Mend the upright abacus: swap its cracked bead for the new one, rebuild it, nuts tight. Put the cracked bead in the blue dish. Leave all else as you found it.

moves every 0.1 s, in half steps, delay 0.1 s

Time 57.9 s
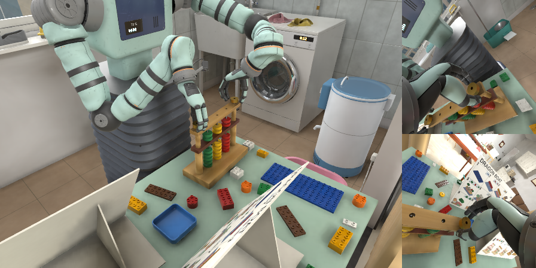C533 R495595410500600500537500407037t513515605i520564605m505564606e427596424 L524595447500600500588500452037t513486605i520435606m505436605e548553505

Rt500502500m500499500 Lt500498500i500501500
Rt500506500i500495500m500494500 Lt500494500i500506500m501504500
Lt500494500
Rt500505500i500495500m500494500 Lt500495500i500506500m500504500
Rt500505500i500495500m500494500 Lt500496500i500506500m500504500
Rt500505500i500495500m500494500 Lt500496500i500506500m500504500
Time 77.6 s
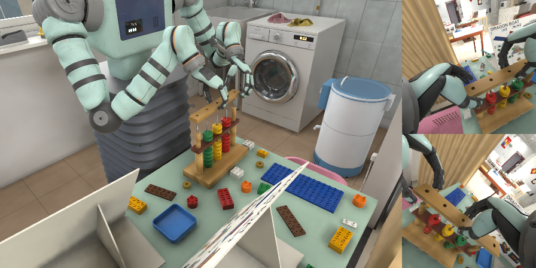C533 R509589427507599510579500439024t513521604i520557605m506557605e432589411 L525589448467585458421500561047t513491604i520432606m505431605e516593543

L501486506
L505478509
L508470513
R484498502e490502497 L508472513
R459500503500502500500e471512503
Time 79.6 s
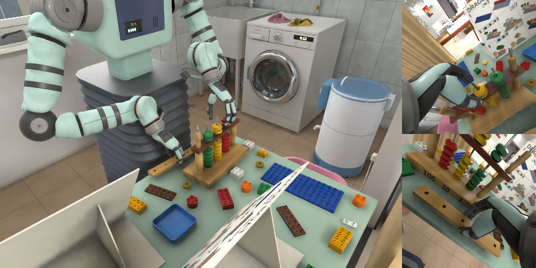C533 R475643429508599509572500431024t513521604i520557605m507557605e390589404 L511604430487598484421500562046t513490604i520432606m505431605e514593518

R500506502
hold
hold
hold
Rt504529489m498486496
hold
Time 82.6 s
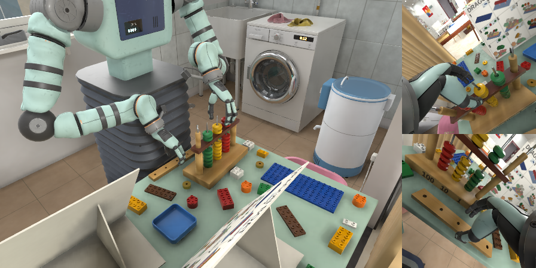C533 R474637428509599509573500431046t513510604i520569605m505569605e388588402 L512604430487598484421500562046t513490604i520432606m505431605e514593518

R500456432513496490500e479434427
R500452415516494488500e471418422
R508444416516494486500e476414429
R525434430516494484500e491420442
R540428454518494484500e508436455
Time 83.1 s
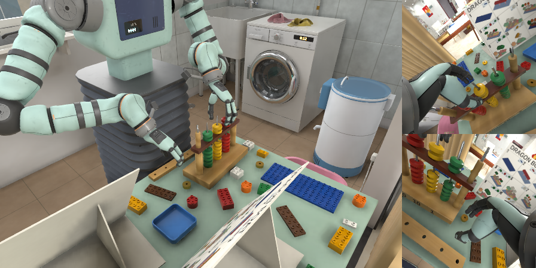C533 R476625410518596521575501434046t513510604i520569605m505569605e383571386 L512604430487598484421500562046t513490604i520432606m505431605e514593518

R555424478520494482500e522454464
R559430495518496484500
R550446504514496488500
R533466508
R513484506502498496500
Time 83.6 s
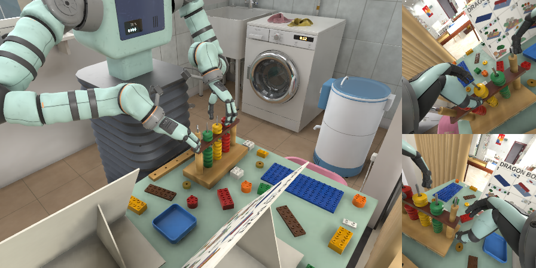C533 R491607404530587539579500438046t513510604i520569605m505569605e390559376 L512604430487598484421500562046t513490604i520432606m505431605e514593518

hold
R498498504
hold
hold
hold
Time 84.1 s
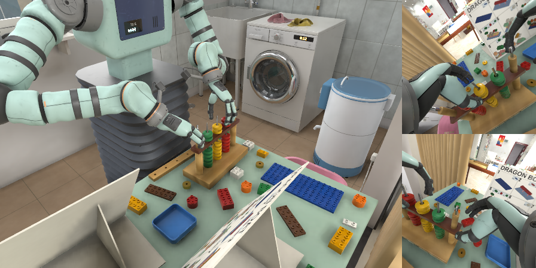C533 R491606405531587539579500439046t513510604i520569605m505569605e390559376 L512604430487598484421500562046t513490604i520432606m505431605e514593518

R502498504
hold
hold
hold
R505512511500502500500 L498514500
R510526517 L494530497
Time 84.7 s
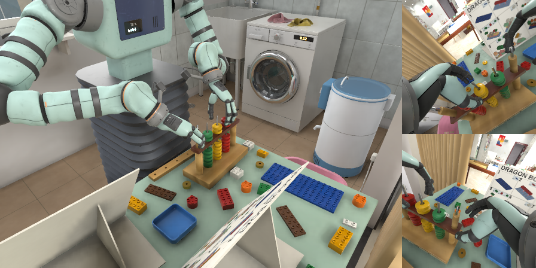C533 R492606405531587539579500439046t513510604i520569605m505569605e390560376 L512605430487598484421500562046t513490604i520432606m505431605e514593518

R512530520 L494534497
R512530518 L494534497
R508524515 L496528498
R506516513 L496520498
R503508506
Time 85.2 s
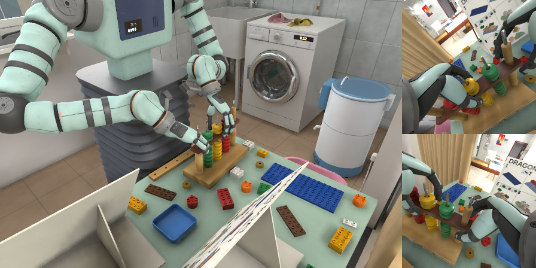C533 R495615409531587539579500438046t513510604i520569605m505569605e393569381 L510615428487598484421500562046t513490604i520432606m505431605e514593520

L500500502
hold
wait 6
Rt500505500i500495500m500496500 Lt500495500i500505500m500505500
hold
Rt500505500i500495500m500496500 Lt500495500i500505500m500505500
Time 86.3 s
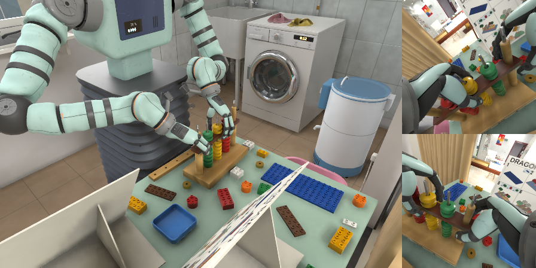C533 R495615409531587539578500438042t513512604i520566605m505567605e394569381 L510615428487598484421500562041t513488604i520434606m505433606e514593520

Rt500504500i500495500m500496500 Lt499496500i500506500m500505500
Rt500504500i500496500m500496500 Lt499496500i500506500m500505500
Ri500496500m500496500 Lt500496500i500506500m500505500
Rt500503500i500496500m500496500 Lt500496500i500506500m500506500
Rt500503500i500496500m500496500 Lt500499500i500502500m500506500
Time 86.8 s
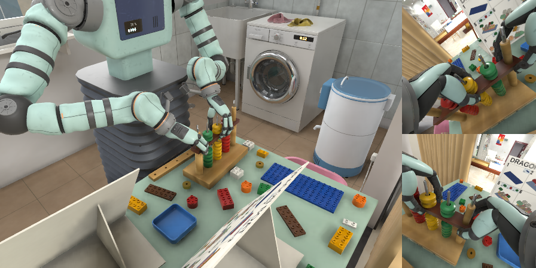C533 R495615409531587539578500438030t513517604i520560605m505561605e394569381 L510615428487598484421500562028t513482604i520442606m505441606e514593520

Rt500504500i500496500m500496500 Li499503500m500501500
Rt500499500i499501500m500496500 Lt501490498i499506498m500504498
Rt499500500i499500500m500501500 Lt502480495i498511497m500508496
Rt500509498i499495499m500497499 Lt502474492i498513496m499511495
Rt501519495i499490498m500493497
Rt502525492i499488496m499489496 Li499514496m499511496
R500492502 L500492502
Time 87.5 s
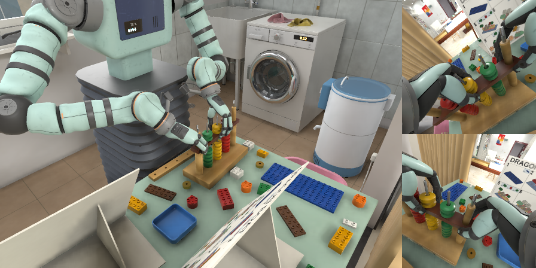C533 R495615410531587539578500438025t513520604i520557605m506557605e394569381 L510615428487598484421500562024t512481604i520444606m505444605e514593520

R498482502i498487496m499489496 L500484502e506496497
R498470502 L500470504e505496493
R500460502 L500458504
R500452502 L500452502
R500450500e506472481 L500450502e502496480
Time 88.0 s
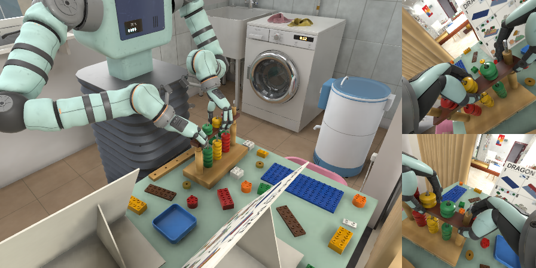C533 R495609410531587539578500438024t513520604i519557605m505557605e394567380 L510608428487598484421500562024t513481604i521444606m505444605e514593519

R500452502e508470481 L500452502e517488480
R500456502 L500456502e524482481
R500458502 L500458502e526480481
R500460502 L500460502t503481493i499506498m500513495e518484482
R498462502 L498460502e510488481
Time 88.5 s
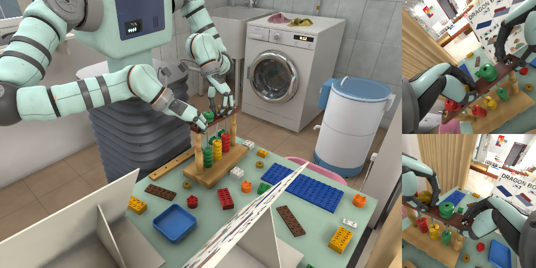C533 R495597410531587539578500438024t514520604i519557605m505557604e395559375 L510597429487598484421500562010t512473603i519457602m505444605e518589513

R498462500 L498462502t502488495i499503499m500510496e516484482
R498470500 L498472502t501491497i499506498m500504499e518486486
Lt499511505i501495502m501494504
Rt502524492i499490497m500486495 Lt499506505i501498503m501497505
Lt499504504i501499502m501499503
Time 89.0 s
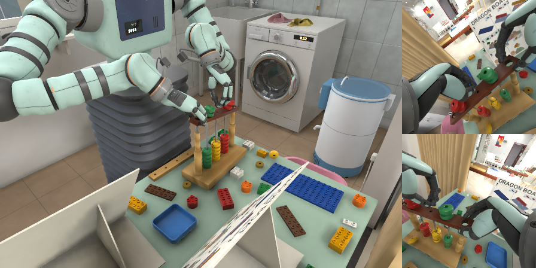C533 R495591409531587539578500438022t513521604i519554604m505558605e396555373 L510590428487598484421500562002t513467603i520453605m505453604e521586509

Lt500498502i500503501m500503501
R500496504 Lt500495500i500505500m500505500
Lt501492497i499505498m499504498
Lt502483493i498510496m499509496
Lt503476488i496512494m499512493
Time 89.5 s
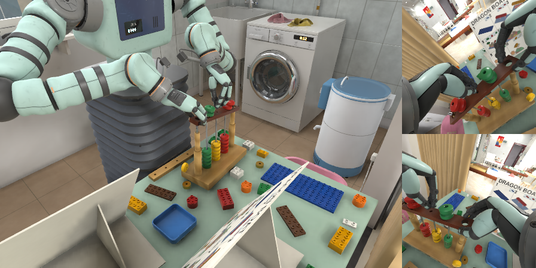C533 R495591409531587539578500438022t513521604i519554605m505558605e396556373 L510590428487598484421500562000t513464604i520457605m505457605e521586509

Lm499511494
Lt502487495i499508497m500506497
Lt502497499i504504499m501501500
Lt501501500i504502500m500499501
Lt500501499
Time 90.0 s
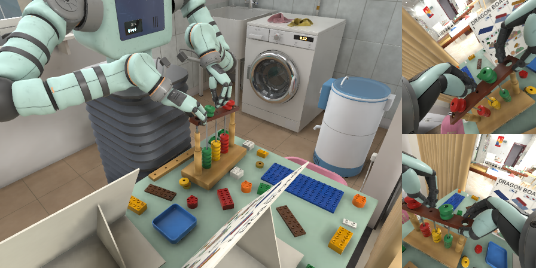C533 R495591409531587539578500438022t513521604i519554605m505558605e396556373 L510590428487598484421500562000t513461603i520457605m505458605e521586509

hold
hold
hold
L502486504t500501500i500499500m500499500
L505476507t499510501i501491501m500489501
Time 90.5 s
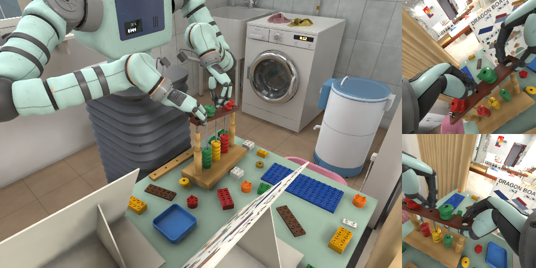C533 R495591409531587539578500438022t513521604i519554605m505558605e396556373 L510589428487598484421500562000t513463603i521457606m504458605e521586509

L507474507t499521502i501482501m500483501e509492493
L509476509t499524501i500480500m500478500e517488496
L514482516502500502500i500483499m501483500e522488505
L516490520502502504500i499490499e523490513
L519496523503502504500t501503500i499496499e520494519
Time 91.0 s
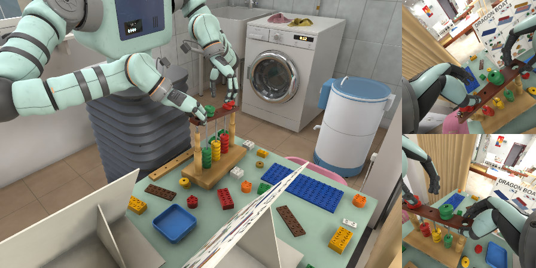C533 R495591409531587539578500438022t513521604i519554605m505558605e396556373 L513585431486598485421499562039t512487604i521435606m505434606e523584509

L519500524503500506500m500499499
L519502524503500506500
L517504524503502504500
L519504524503502504500
L519502523503500504500
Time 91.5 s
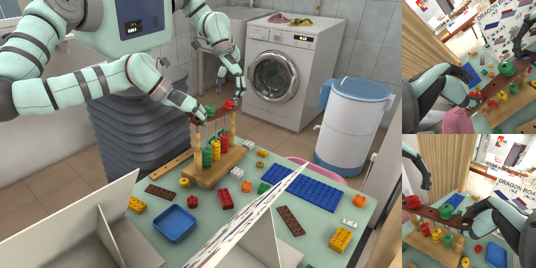C533 R495591409531587539578500438022t513521604i519554605m505558605e396556373 L518586437481597488422493563043t513489604i520433605m505433605e527584515

L517504522503500504500
L514508520502502504500
L506512513
Rm500485493 L499514506
L496514502
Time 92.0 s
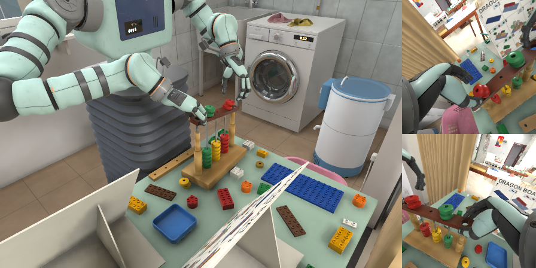C533 R495591409531587539578500438022t513521604i519554605m505558605e396556373 L521589441478597490423489563043t513489604i520433605m505433605e528585521

L496514502
L496514502
L496514502
L498508502
L498500502500500502500
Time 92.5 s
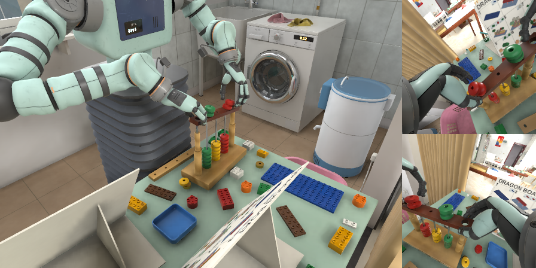C533 R495591409531587539578500438022t513521604i519554605m505557605e396556373 L521594440478597490423489563043t513489604i520433605m505433605e527586523

hold
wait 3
L500498504
L499498506
Ri499491498
hold
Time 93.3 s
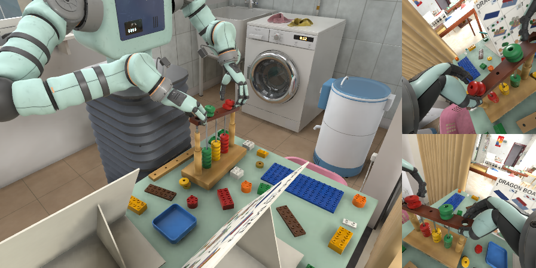C533 R495591409531587539578500438022t513521604i519554605m505557605e396556373 L520594441477597490423488563043t513489604i520433605m505433605e527586523

hold
Lt500495500i500505500m500504500
hold
Lt500495500i500505500m500504500
Lt500496500i500505500m500504500
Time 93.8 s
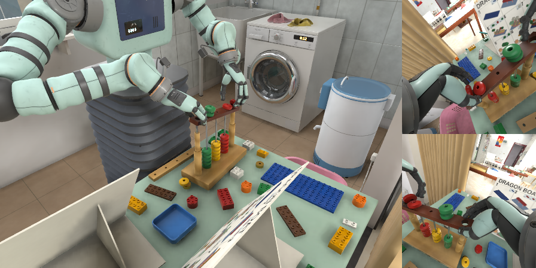C533 R495591409531586539578500438022t513521604i519554605m505557605e396556373 L520594441477597490423488563035t513484605i520438605m505436605e527586523

Lt500496500i500505500m500504500
Lt500496500i500505500m500504500
Lt500496500i500505500m500504500
Lt500496500i500505500m500504500
Lt500496500i500505500m500504501
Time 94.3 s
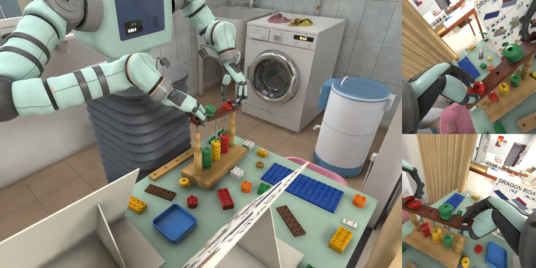C533 R495591409531587539578500438022t513521604i519554605m505557605e396556373 L520594441477597490423488563023t513479605i520445605m505442605e527586523

Lt500495500i500505500m500504501
Lt500495500i500505500m500505500
Lt500495500i500505500m500499500
Lt500495500i500505500
Lt499500500i500506500
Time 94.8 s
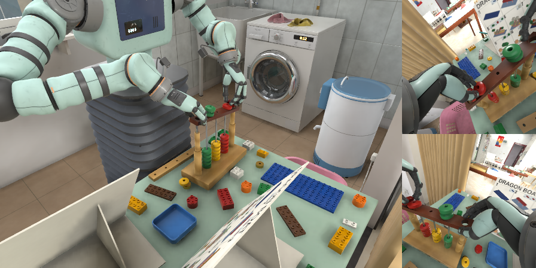C533 R495591409531586539578500438022t513521604i519554605m505557605e396556373 L520594441477597490423488563012t513473605i520452606m505444606e527586523

Li500506500
Lt500497499i499501499m500503499
Lt500492498i499501498m500504498
Lt500494499i499499499m500504499
hold
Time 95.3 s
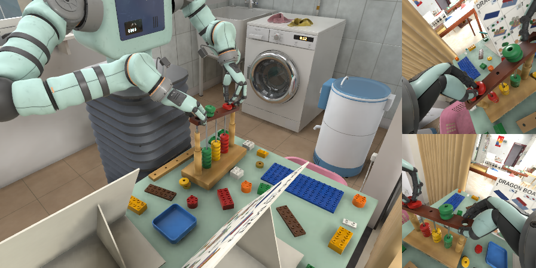C533 R495591409531586539578500438022t513521604i519554605m505557605e396556373 L520594441477597490423488563006t514470604i519457604m505444605e527586523

L500496504m500505499
L498494502t499496499i500501500
L496494500t499497499
L494496499t500497499m500503499
L494496497
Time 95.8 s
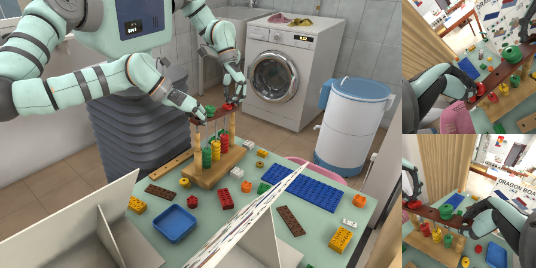C533 R495591409531586539578500438022t513521604i519554605m505557605e396556373 L520593440477597490423488563002t513467604i519457605m505448605e527586522

hold
L498498502t500498500i500501500m500501500
Lt500502501i501500501m500501501
Lt500499501i501502501m500503501
Lt500498501i500502500m500504501
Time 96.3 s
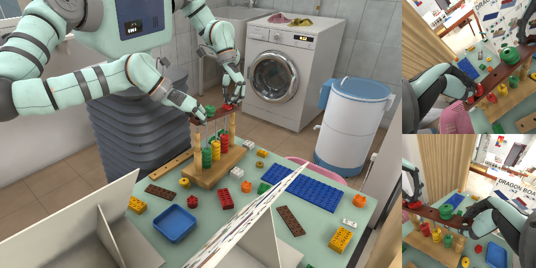C533 R495591409531586539578500438022t513521604i519554605m505557605e396556373 L519593439477597490423488563001t513467604i520457605m505449605e526586521

Lt500496500m500505500
Lm500506500
Lt500498499i499502499m500501499
Lt500494498i499504499m500501499
Lt500496499i499503499
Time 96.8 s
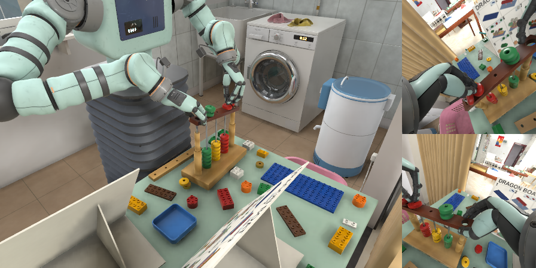C533 R495591409531586539578500438022t513521604i519554605m505557605e396556373 L519593439477597490423488563000t512464604i520458605m505455605e526586521

Lt501500500i500499500m500497500
L500496502t500512501i502488502m500488501
Lt501522501i502475502m500480501
Rt501523493m500484493 Lt500523500i502475500m500481500
Li499483498
